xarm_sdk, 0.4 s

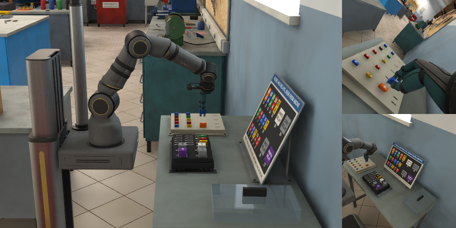R 453 196 84, 0 0 -100, 1 100 0, 4, tips 13 30 104, 20 47 105, 6 48 105. Base. Camera 314 -1685 681, 0 95 -31, 100 0 1
arm.set_servo_cartesian([453.2, 196.4, 84.2, 180.0, 0.0, 179.5])
arm.set_gripper_position(46)
arm.move_thumb(12.8, 30.3, 104.4)
arm.move_index(20.2, 46.8, 105.5)
arm.move_middle(6.0, 47.5, 105.2)
base.move(0.0, 0.0, 0.0)

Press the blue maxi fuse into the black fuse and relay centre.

arm.set_servo_cartesian([445.0, 85.7, 88.0, 180.1, -0.3, 179.6])
arm.set_gripper_position(0)
arm.move_thumb(13.8, 43.3, 99.4)
arm.move_index(18.7, 40.2, 103.0)
arm.move_middle(5.3, 41.4, 102.3)
